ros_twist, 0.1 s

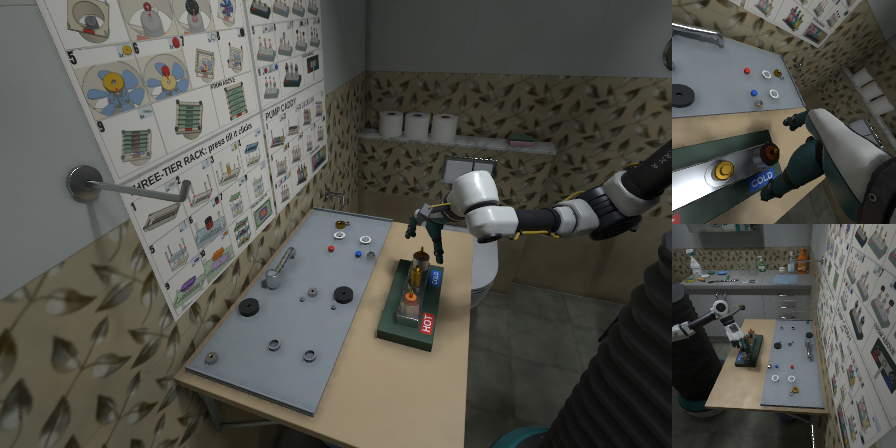R 360 -444 123, 0 0 -100, 25 -97 0, 96, tips 15 -12 123, 24 106 124, 6 106 125, -10 40 66, -21 39 59. Base. Camera 680 184 638, -13 -83 -55, -98 18 -3

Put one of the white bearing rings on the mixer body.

twist: {linear: {x: 0.004, y: -0.018, z: 0.066}, angular: {x: 0.01, y: 0.00, z: 0.09}}
gripper: {position: 0.093}
thumb: {thumb_x: 0.002, thumb_y: 0.113, thumb_z: 0.011}
index: {index_x: 0.000, index_y: -0.066, index_z: 0.011}
middle: {middle_x: 0.001, middle_y: -0.080, middle_z: 0.001}
ring: {ring_x: 0.000, ring_y: 0.000, ring_z: 0.000}
little: {little_x: 0.000, little_y: 0.000, little_z: 0.000}
cmd_vel: {linear: {x: 0.000, y: 0.000}, angular: {z: 0.00}}
